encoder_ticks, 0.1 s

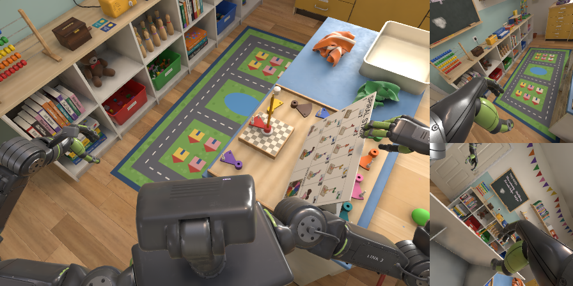R joints 126 133 -71 103 131 -95 -55, 170 -524 1072, 55 10 -83, 64 59 49, 47, tips 15 16 124, 24 78 126, 6 78 125, -10 40 66, -21 39 60. L joints 90 66 -53 121 88 -86 61, 422 216 1079, 1 -34 -94, -100 0 -1, 63, tips 15 -8 125, 24 -86 126, 6 -86 125, -10 -40 66, -21 -39 59. Torso joints 328. Base. Camera -84 -14 1713, 53 -13 -84, -33 -94 -6
3486,3556,1240,3218,3541,971,1420,47,15,16,124,24,78,126,6,78,125,-10,40,66,-21,39,60,3071,2802,1449,3426,3050,1068,2746,63,15,-8,125,24,-86,126,6,-86,125,-10,-40,66,-21,-39,59,328,0,0,2048

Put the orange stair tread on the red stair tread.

3498,3568,1203,3230,3532,988,1400,37,15,21,124,24,73,126,6,73,125,-10,40,66,-21,39,60,3071,2802,1449,3426,3050,1068,2746,63,15,-7,124,24,-86,126,6,-86,125,-10,-41,67,-21,-39,59,328,0,0,2048
